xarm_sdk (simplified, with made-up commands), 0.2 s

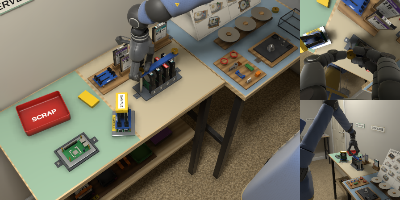R 682 217 125, 1 0 -100, 57 -82 0, 13, tips 0 -19 158, 15 16 159, -15 17 159. Camera -95 732 1170, 50 -36 -79, -58 -81 0
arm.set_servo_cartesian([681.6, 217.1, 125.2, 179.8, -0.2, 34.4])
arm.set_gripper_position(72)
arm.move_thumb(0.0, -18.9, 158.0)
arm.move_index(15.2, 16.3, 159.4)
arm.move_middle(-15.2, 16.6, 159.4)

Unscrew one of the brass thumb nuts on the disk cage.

arm.set_servo_cartesian([682.6, 216.4, 125.2, 179.9, -0.3, 55.7])
arm.set_gripper_position(0)
arm.move_thumb(0.0, -14.5, 156.0)
arm.move_index(15.2, 12.8, 157.9)
arm.move_middle(-15.2, 13.1, 157.9)
